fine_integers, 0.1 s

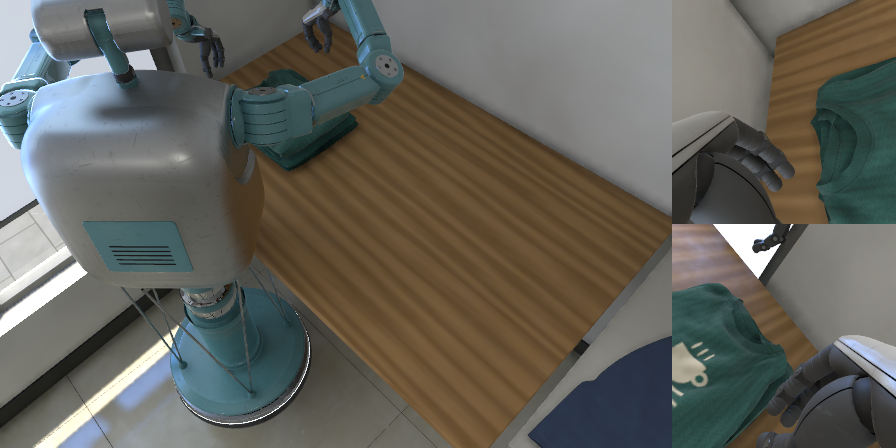R 537 -309 1021, -11 -13 -99, 53 83 -17, 16, tips 15 32 124, 21 62 126, 4 63 125. L 500 -11 990, -19 -3 -98, -96 20 18, 46, tips 15 -16 124, 21 -77 125, 4 -76 125. Base. Camera -694 -447 1888, 59 7 -80, 4 -100 -6
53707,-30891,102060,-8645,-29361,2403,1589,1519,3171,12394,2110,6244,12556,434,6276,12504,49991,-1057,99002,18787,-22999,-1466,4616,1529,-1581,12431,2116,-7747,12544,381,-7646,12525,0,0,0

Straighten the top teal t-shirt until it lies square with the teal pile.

54946,-28991,99997,-9308,-29302,2089,1562,1538,3241,12397,2115,6265,12492,437,6262,12497,49767,-1815,97442,20181,-22109,-1319,2778,1529,-2524,12429,2116,-6556,12541,381,-6495,12527,4,0,1
